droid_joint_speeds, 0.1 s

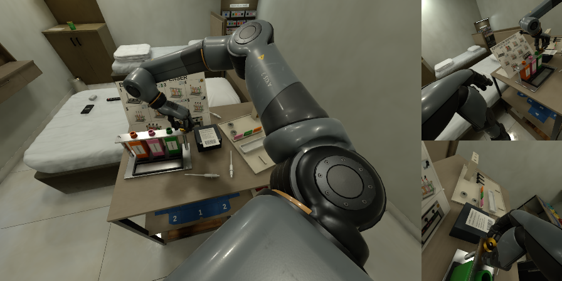R joints 102 53 -110 75 -73 106 -17, 533 -223 159, -1 1 -100, -63 -77 0, 32, tips 17 22 124, 26 71 125, 6 71 125, -13 40 67. L joints 54 64 -12 70 105 -95 -24, 617 356 304, -16 -30 -94, -68 72 -11, 96, tips 17 13 122, 29 -106 123, 6 -107 125, -18 -107 121. Torso joints 611. Base. Head -38 48. Camera 113 -48 564, 53 -41 -74, -62 -79 0

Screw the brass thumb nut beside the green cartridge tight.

[0.25, 0.35, 0.01, 0.96, -0.94, -0.53, -1.28, 0.67, 0.000, 0.000, 0.000, 0.000, 0.000, 0.000, 0.000, 0.000, 0.000, 0.000, 0.000, 0.000, 0.00, 0.00, 0.00, -0.01, 0.00, 0.00, -0.01, 0.00, 0.000, 0.000, 0.000, 0.000, 0.000, 0.000, 0.000, 0.000, 0.000, 0.000, 0.000, 0.000, 0.000, 0.000, 0.000, 0.00, 0.00, 0.00]
